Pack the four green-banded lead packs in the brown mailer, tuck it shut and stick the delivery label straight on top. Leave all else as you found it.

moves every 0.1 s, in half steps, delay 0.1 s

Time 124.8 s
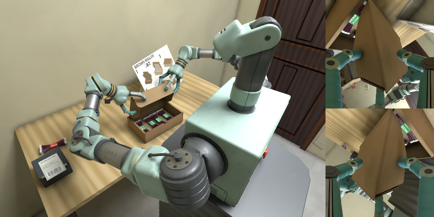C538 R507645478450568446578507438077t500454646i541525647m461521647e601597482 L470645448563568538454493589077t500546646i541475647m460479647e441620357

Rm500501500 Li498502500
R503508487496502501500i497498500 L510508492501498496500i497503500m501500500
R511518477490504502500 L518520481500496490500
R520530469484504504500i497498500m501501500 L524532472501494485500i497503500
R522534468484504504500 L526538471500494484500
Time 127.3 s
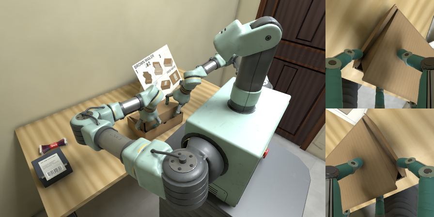C538 R519666464470593523582537457076t500454647i539523646m460524646e595592483 L481666433483593534474463589077t500547647i540477647m460477647e443607364

R501476487466506432500 L509476496428494479500t500496500
R500484490462504439500 L507486496435496474500
R500498490465502455500 L507498494451498474500
R502508489475502471500t500503499m499500500 L508510492467500481500
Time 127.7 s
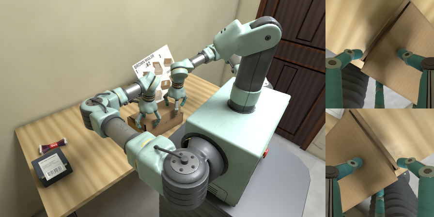C538 R520663463502600509587503451075t500454647i540523646m462523646e582586483 L482663432491600500469497595076t500547647i540477647m462477647e450600373

R504518489482500486500 L508520490482500486500t500495500
R506522492489500496500 L506526490493500489500m499500500
R505524497492500502500t500499500m499501500 L502526491500500492500m498499500
R502520498 L501524494501500494500t500499500
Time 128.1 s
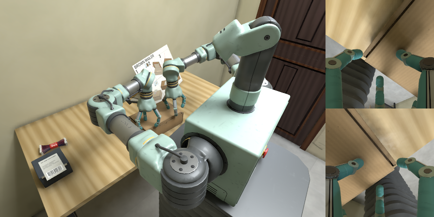C538 R521666461514599495586485452073t500456646i540523646m461522646e577587483 L484666431501599485469514594073t500544647i540477647m463479647e453601376

R500514498t500498501 Lm498499500
R500504498498500500500t500498501 L501508496
Rt500497501 Lt500501500m499499500
Rt500496501 Lt500502500
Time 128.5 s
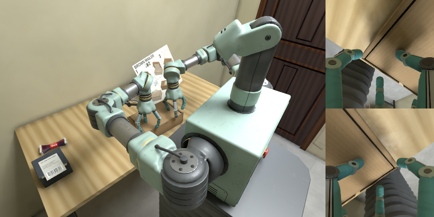C538 R521668461513599494586486452074t500457646i540523646m461523646e578589483 L484668431504599486470514594073t500543646i540477647m461478647e452603375

Rt500496501 Lt500502500
Rt500495501 Lt500503501
R501486496t500507501i493496500m507496500 L501488496t500492501i493505500m507504500
R501454496t500510500i490494500m510494500 L499454496500502498500t500489501i489506500m510506500
R512424497503500503500t500511500i490494500m510494500 L492432490509506494500t500488500i489506499m510506500
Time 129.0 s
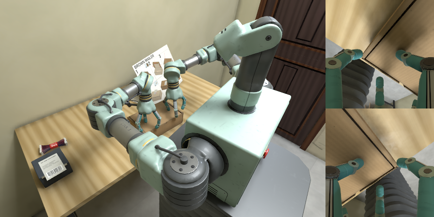C538 R521668461513599493586486452073t500456647i539523647m462523646e578589483 L484668431504599486470514594072t500543646i539477647m461478647e452603375

R533406501506502509500t500504499i495497499m505497499 L480426476522512489500t500487500i489507500m511506500
R555404500510502516500t500502500i498499500m502499500 L458448450536518486500t500488500i489507500m511506500
R568404501511500520500t500503499i497498499m502498499 L432472425545522482500t500488500i489506500m511506500
R560422501510498518500t500506499i493496499m506496499 L404494403551522482500t500494500i493504500m510506500e391566307
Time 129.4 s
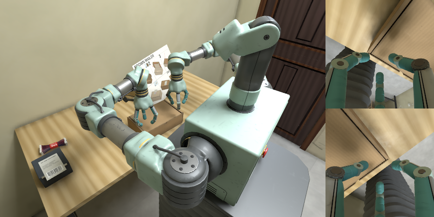C538 R527653462507600496587492451052t500466646i530517646m471517646e592581482 L479657427510600499478503597037t500524647i524487647m476486647e439600360

R537452500t500501500i499499500m501499500 L388514386555518481500t500495500i494503500m505503500e405584271
R514480499t500498501 L380526375556514485500t500498499i498501499m502501499
L377532372557508487500t500494498i494504497m505503497
Ri502501501 L376534370554504492500t500499500i498501500m502501500
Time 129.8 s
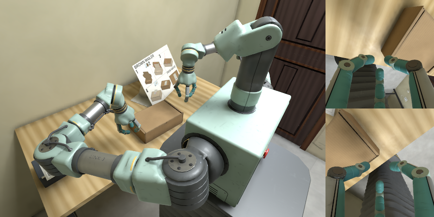C538 R533645462500600500588500452046t500469646i527515646m473515646e600580481 L464659411520595525486477596023t500519647i517490647m483490647e427611331

L380534369552500494500
L382534369552498496500t500502501
L385532370553496500500
L383532371552492503500
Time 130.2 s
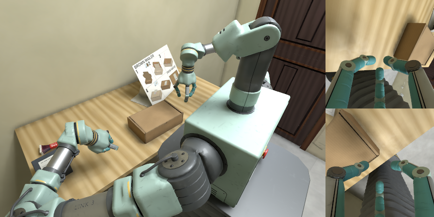C538 R532645463500600500587500452049t500467647i529516647m472516646e600580481 L443664391526581553486449585020t500517647i515491647m484491647e429620289

L381530371551488507500
L382528375552486511500
L382526377553484517500
L386522384554480521500
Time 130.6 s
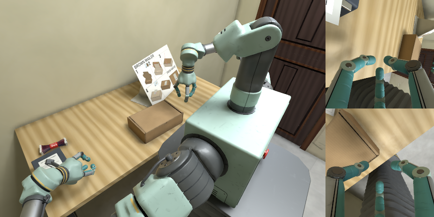C538 R532645462500600500587500452050t500467647i529517647m472516646e600580481 L420670367519559579484423561020t500518647i515491647m484491647e443620258

L388520394555476526500
L402518420552474531500
L428514455546476533500
L460508485535480527500
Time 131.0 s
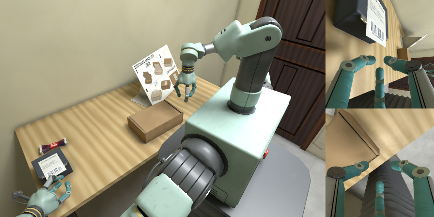C538 R532645462500600500587500452050t500467647i529517647m472516646e600580481 L401673351500533595490406533020t500518647i515491647m484491647e452630252

L484502500
hold
hold
L502498502500500502500
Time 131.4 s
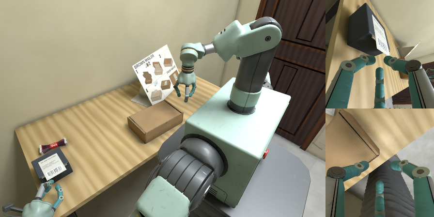C538 R532645462501600500587500452050t500467647i529517647m472516646e600580481 L397674350491521597497402521020t500518647i515491647m484491647e455636253

hold
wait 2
L504496499
R502498502
R505498503
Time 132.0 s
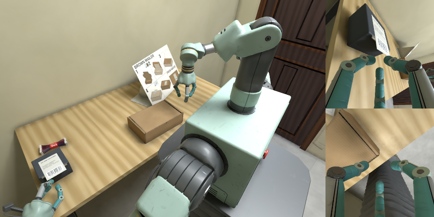C538 R532645462501600500587500452050t500467647i529517647m472516646e600580481 L397674350491521597498402521020t500518647i515491647m484491647e455637253

hold
hold
hold
hold
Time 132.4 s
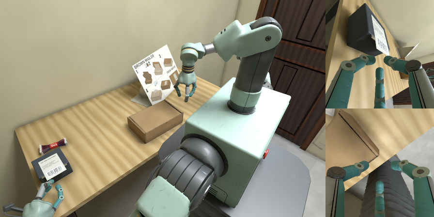C538 R533645463501600500587500452050t500467647i529517647m472516646e600580481 L397674350491521597498402521020t500518647i515491647m484491647e455637253

L500496518
L500496535500502500500
L499498549
L499498551
L500498545
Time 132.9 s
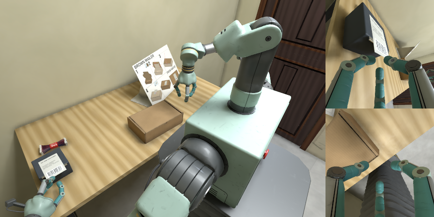C538 R533645463500600500587500452050t500467647i529517647m472516646e600580481 L396674356492521597498402521020t500518647i515491647m484491647e453639257

L499496533
L500496518
R502498500
hold
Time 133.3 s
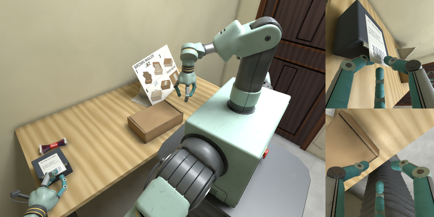C538 R533645463501600500587500452050t500467647i529517647m472516646e600580481 L396674361492521597498402521020t500518647i515491647m484491647e452640260

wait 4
L500498502
hold
hold
hold
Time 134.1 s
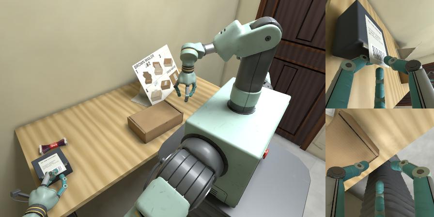C538 R533645463501600500587500452050t500467647i529517647m472516646e600580481 L396674362492521597498402521020t500518647i515491647m484491647e452640260

hold
L502496500500512500500
L500496498500520500500
L500496498500520500500
hold
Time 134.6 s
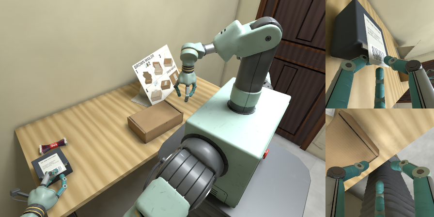C538 R533645463500600500587500452050t500467647i529517647m472516646e600580481 L396674362497521598499402521020t500518647i515491647m484491647e450640262

hold
hold
hold
Lt500495500i495503500m505503500
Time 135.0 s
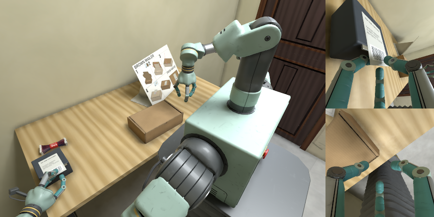C538 R532645463501600500587500452050t500467647i529517647m472516646e600580481 L396674362502521598500402521020t500518647i515491647m484491647e449639264

hold
Lt500495500i495503500m505503500
Lt500495500i495503500m505503500
Lt500495500i495503500m505503500
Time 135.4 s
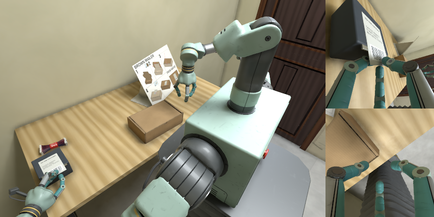C538 R533645463500600500587500452050t500467647i529517647m472516646e600580481 L396674362502521598500402521010t500513647i511493647m489493647e449639264

Lt500495500i495503500m505503500
Lt500500499i495503499m505503499
Lt500496498i495503497m505503497
Lt500493496i492505494m508505494
Li492505494
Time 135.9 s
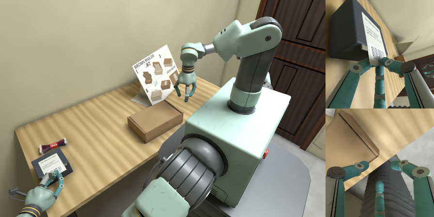C538 R533645463500600500587500452050t500467647i529517647m472516646e600580481 L396674362502521598500402521001t500510647i506497647m493496647e449639264

R484500504500504502500 L507476494t500492497i491505495m509505495
R454502514503512503500e454490506 L515440484
R420504526503522503500 L523410476
R391504537505532505500 L529402473504502501500
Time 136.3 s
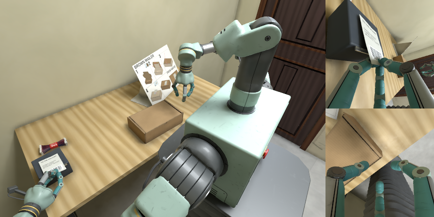C538 R526646465499600501585501447050t500467647i529517647m472516646e594579482 L397666360502521598500402521000t500509647i506497647m494497647e449634259

R376506540506538507500 L537416490510502500500t500493496
R368508544506540507500 L551438517516502498500
R376508542506536507500 L573456551520502498500
R391506537506530507500 L598464580522504497500
